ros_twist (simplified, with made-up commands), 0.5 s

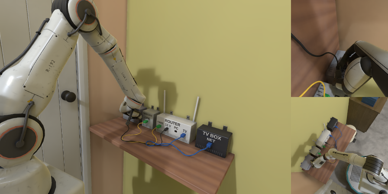R 730 24 865, 76 -12 -64, 16 99 0, 4, tips 26 48 154, 26 83 156, 9 65 88, -14 62 79, -31 60 72. Base. Camera -111 -432 1228, 88 41 -23, 44 -90 5

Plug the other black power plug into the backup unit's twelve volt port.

twist: {linear: {x: -0.073, y: 0.018, z: 0.066}, angular: {x: 0.00, y: 0.00, z: 0.00}}
gripper: {position: 0.008}
thumb: {thumb_x: -0.003, thumb_y: -0.001, thumb_z: 0.000}
index: {index_x: -0.001, index_y: 0.005, index_z: 0.000}
middle: {middle_x: -0.001, middle_y: -0.005, middle_z: 0.027}
ring: {ring_x: 0.001, ring_y: -0.007, ring_z: 0.025}
little: {little_x: 0.002, little_y: -0.007, little_z: 0.021}
cmd_vel: {linear: {x: 0.000, y: 0.000}, angular: {z: 0.000}}
